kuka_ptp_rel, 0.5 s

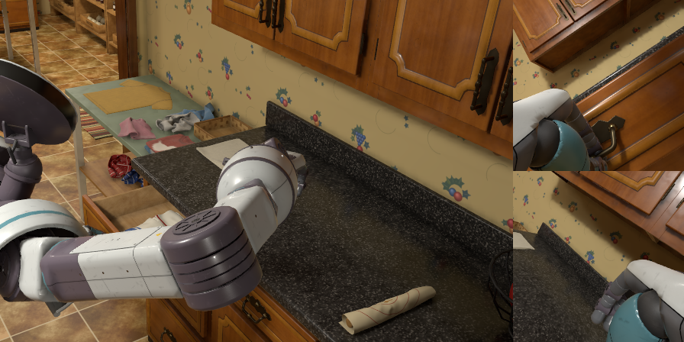R joints 5 121 31 124 80 -30 44, 689 -232 1209, 29 13 -95, 86 39 32, 27, tips 21 34 153, 29 82 154, 6 81 155. L joints -16 18 20 126 108 -7 -82, 459 390 750, 74 -3 -67, -67 3 -74, 0, tips 21 -52 152, 26 -64 153, 6 -61 152. Torso joints 426. Base. Camera -179 -1171 1957, 56 68 -47, 79 -60 6

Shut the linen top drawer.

R: PTP_REL {A1 0.01, A2 -0.03, A3 -0.02, A4 -0.01, A5 0.02, A6 0.01, A7 -0.05}
L: PTP_REL {A1 2.86, A2 11.18, A3 -7.01, A4 -2.01, A5 1.16, A6 11.07, A7 3.81}
L: GRIP(0.1)
